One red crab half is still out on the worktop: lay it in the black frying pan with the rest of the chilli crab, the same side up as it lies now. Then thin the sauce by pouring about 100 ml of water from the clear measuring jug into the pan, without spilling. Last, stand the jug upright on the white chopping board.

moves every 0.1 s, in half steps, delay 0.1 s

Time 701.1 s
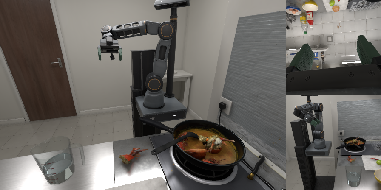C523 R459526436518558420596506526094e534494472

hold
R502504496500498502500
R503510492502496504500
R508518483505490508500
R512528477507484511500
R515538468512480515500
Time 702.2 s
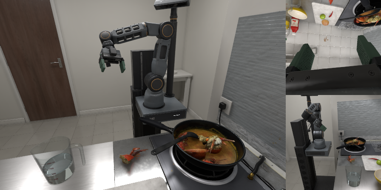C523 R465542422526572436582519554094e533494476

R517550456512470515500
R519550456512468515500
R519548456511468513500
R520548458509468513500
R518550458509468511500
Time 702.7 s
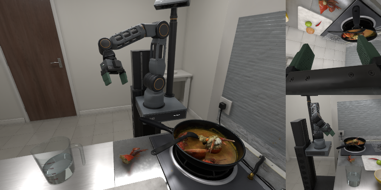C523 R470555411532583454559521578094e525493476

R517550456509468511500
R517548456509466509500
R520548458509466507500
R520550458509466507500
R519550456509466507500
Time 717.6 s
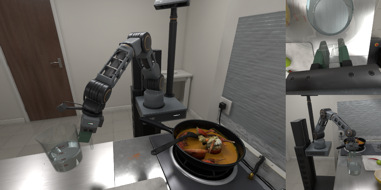C523 R444589358463592485464500593022e498507433

R569432521502464498500
R564438519502464498500
R564446517504464498500
R564452517506462497500
R562456519504462498500
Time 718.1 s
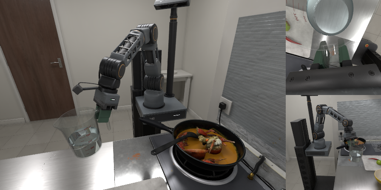C523 R462573363474594478435500576022e507498447

R561460522504462498500
R559464524504462500500
R557470528506464499500
R556476534506464499500
R554482538506462499500
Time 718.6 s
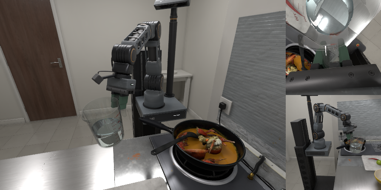C523 R478564369486596477413500549022e513494458

R555484540506462499500
R555486542506464499500
R553488544506464499500
R553488544506462499500
R555488544508462499500
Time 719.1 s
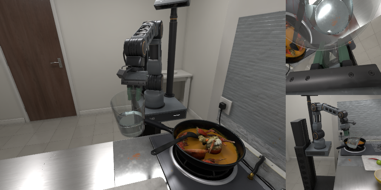C523 R493560380496598481401499516022e517493469

R559490544508464501500
R563494545510466503500
R567496545512468503500
R571498545517468504500
R575500546519470506500
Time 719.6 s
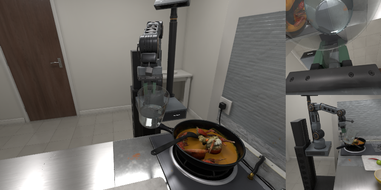C523 R509559392501600491401499483022e519493479

R581502545521470506500
R583504545521472508500
R579506544521474508500
R573504540519476506500
R562502533517480506500
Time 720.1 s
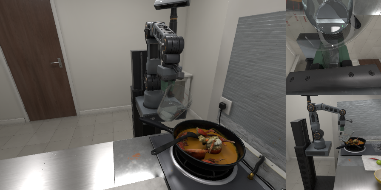C523 R529560404493599511410499457022e517493480

R549502527513484505500
R536502518508488503500
R523500512506492501500
R511498505
hold
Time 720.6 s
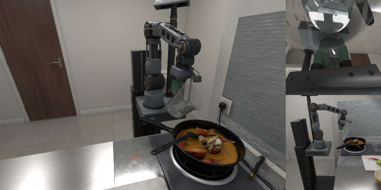C523 R541561410487597521417501445022e517493476

hold
hold
R502496498502500502500
R504496496506500503500
R505498491511500507500
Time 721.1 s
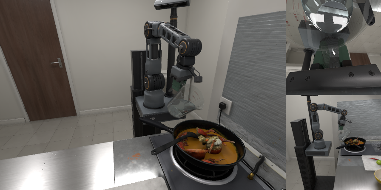C523 R542561410487597521417501445022e517493475

R507498489515500510500
R509498487517500512500
R510498485519500512500
R510498485519500512500
R510498485520500514500
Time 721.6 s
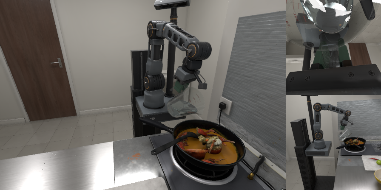C523 R544561407477590536417501445022e522493464

R509498487517500512500
R507498489513500509500
R505498493506500503500
R502496498502500502500
hold
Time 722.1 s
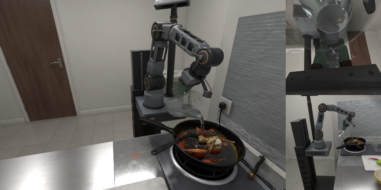C523 R546562404470582548417502445022e527495454

hold
hold
R500498500502500500500
hold
hold
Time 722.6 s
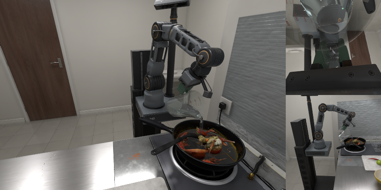C523 R546561404469582549417502445022e527495453

hold
hold
hold
hold
R500496502498500498500
